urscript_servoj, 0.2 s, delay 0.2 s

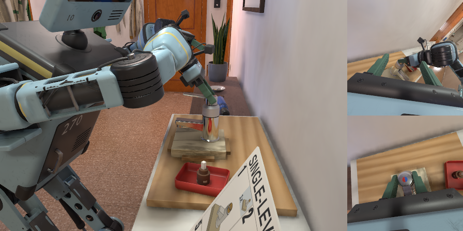R joints 129 -7 -82 89 -115 95 86, 494 142 198, 59 9 -81, 14 -99 0, 37. L joints 142 103 -81 137 121 -40 -172, 393 291 340, 69 -68 -23, -63 -73 27, 80. Torso joints 388. Base. Camera 621 -723 470, -26 90 -36, 96 28 -1
servoj([2.2588, -0.1268, -1.4350, 1.5586, -2.0143, 1.6571, 1.5021]) # right
rq_move(169) # right
servoj([2.4871, 1.8024, -1.4078, 2.3996, 2.1075, -0.6909, -3.0068]) # left
rq_move(69) # left
set_torso([0.388])
set_base([0.000, 0.000, 0.0000])

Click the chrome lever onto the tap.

servoj([2.2467, -0.1315, -1.4473, 1.5472, -2.0118, 1.6487, 1.4952]) # right
rq_move(253) # right
servoj([2.4866, 1.7990, -1.4093, 2.3937, 2.1092, -0.6912, -3.0103]) # left
set_torso([0.387])
set_base([0.000, 0.000, -0.0001])
